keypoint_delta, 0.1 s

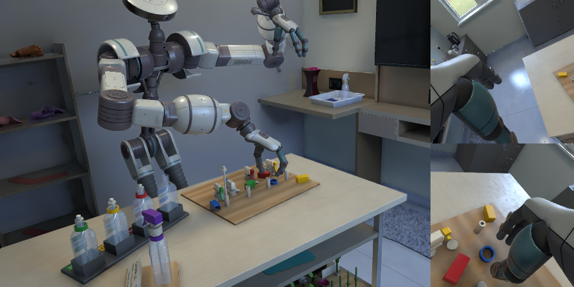R 158 587 1413, 0 100 1, 89 0 -45, 46, tips 21 25 153, 34 91 155, 9 91 155. L 301 189 1769, 0 100 0, -68 0 73, 119, tips 22 14 152, 30 -130 154, 6 -130 154. Base. Camera 656, -3 31 95, 100 9 0

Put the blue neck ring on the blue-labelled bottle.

R511518508504499497495499499t500500500i500499500m500500500 L499499500500500500500500500
